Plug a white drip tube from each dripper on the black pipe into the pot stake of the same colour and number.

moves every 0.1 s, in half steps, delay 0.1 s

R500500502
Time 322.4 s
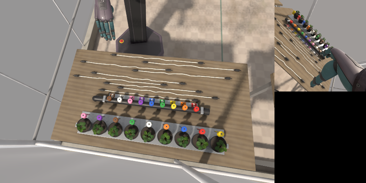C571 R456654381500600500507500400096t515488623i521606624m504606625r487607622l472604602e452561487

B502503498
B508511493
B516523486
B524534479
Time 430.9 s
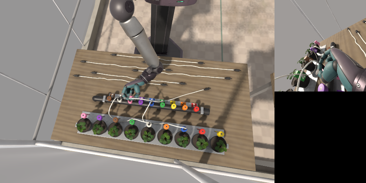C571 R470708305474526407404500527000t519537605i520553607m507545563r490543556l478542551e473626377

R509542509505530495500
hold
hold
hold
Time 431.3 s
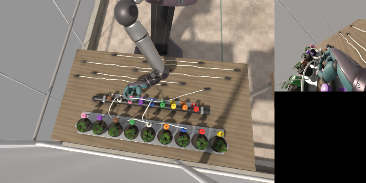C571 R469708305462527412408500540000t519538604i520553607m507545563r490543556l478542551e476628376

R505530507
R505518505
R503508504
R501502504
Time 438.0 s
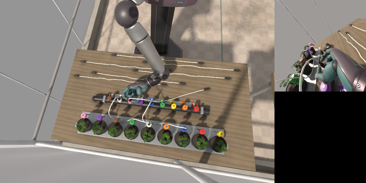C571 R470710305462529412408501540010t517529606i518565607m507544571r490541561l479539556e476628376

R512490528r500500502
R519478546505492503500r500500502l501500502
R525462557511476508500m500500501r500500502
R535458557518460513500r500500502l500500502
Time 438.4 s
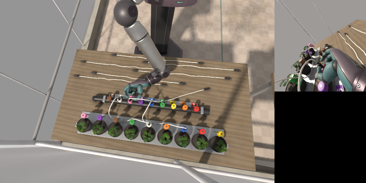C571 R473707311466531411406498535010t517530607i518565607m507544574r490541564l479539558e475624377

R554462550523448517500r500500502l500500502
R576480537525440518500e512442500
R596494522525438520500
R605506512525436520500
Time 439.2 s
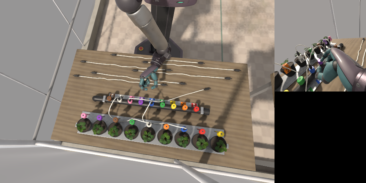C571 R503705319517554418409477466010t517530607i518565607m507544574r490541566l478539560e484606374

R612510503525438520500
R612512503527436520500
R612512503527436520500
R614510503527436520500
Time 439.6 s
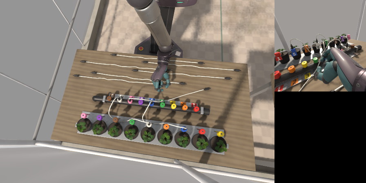C571 R524708320536569437432474432010t517530607i518565607m507544574r490541566l478539560e494599372

R614510503527438520500
R614510503525438520500
R614510503525438520500
R612510503525438520500
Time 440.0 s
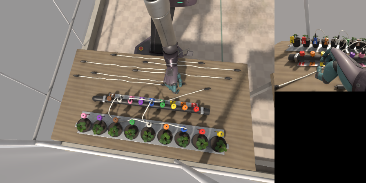C571 R547711321546583469470482406010t517530607i518565607m507544574r490541566l478539560e504591372

R610510504527438520500
R602514503525442520500
R590518505521450517500
R570524506516462512500
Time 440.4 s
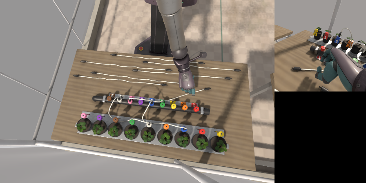C571 R563714323542591495502494400010t517530607i518565607m507544574r490541566l478539560e513589372

R550528507511476506500
R529524506507486505500
hold
R505504503
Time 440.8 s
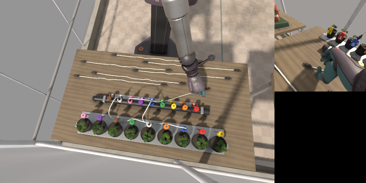C571 R572719324537593507517501401010t517530607i518565607m507544574r490541566l478539560e516592370

hold
hold
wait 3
R513510506
R530522510498500498500
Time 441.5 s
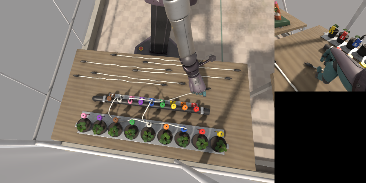C571 R572719324537593507517501401010t517530607i518565607m507544574r490541566l478539560e516592369

R544536511
R546540511
R534538511
R522534509498502500500
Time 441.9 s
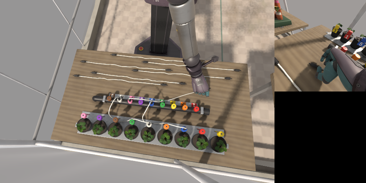C571 R579725325537593507517500402010t517530607i518565607m507544574r490541566l478539560e524598367

R509530505
R503524504
R500516500500500500500
R498506500
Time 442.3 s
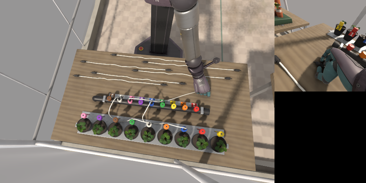C571 R581730326537593506517499401010t518530606i518565607m507544574r490541566l478539560e527602366

hold
hold
Rt499505501i500496501
hold
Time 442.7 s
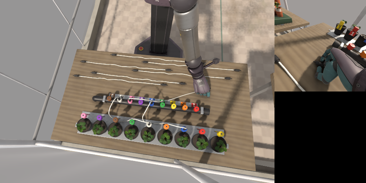C571 R581730326537593506517500401009t518530606i518564607m507544574r490541566l478539560e526602366

Ri500495500
Ri500495500
Ri501495500
Rt499500500i500499500
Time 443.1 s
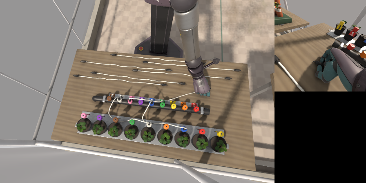C571 R581730326537593506517500401003t518534606i518559608m507544574r490541566l478539560e527602366

Rt501509495i502490494m500500499r500500499l500500499
Rt502521487i504481486m500500497r500500497l501500497
Rt504528480i507475479
Ri506476481m500500497r500500497l501501497
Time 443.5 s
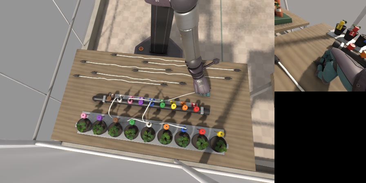C571 R581731326537593506517500401000t518536605i519557606m507544572r490541564l479539557e527602366

Rt504528480i506474480m500500497r500500497l501501497
Rm500500497
Rm500500497r500500497l500500498
Rm500500497l500500498
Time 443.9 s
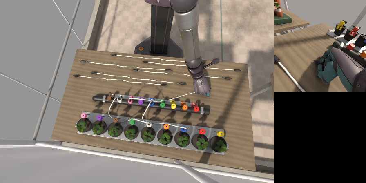C571 R581731326537593506517499401000t519537605i519557607m507544568r490541560l479540554e527602366

Rm500500497r500501497l500500498
R498500502
R498490502m500500497r500501498l500501498
R496478503
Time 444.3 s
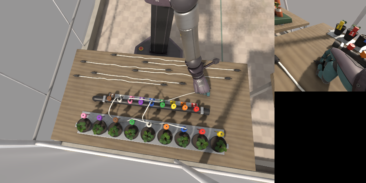C571 R581731326537593506517499401000t519537605i519557607m507544565r490541558l479540552e527602366

R490468502t503525481i506474480m500501498r500501498
R480464499t502521485i505477484m500501498l500501499
R465462495495498507500t502518488i504480487m500501497r500501498l500501498
R450460491492494513500t501514492i503484491r500501498
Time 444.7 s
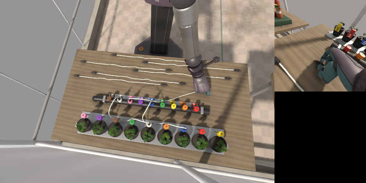C571 R578725325536593505517499401000t518537605i519557607m507545562r490542556l478542550e524597368

R429452486487492520500t501512493i503486492m500501499l500501499
R408446484486490524500m500500501r499501500
R392440480482490527500
R386438479482490529500
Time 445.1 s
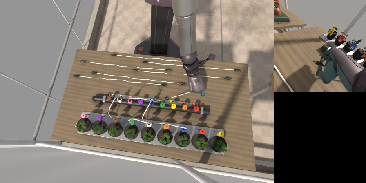C571 R564717322523597499523493403000t518536605i518557607m507545561r490543555l478543549e522586372

R384436479480490529500r500500501l500499501
R381436478480490529500
R381436478480490529500
R381438478482488529500
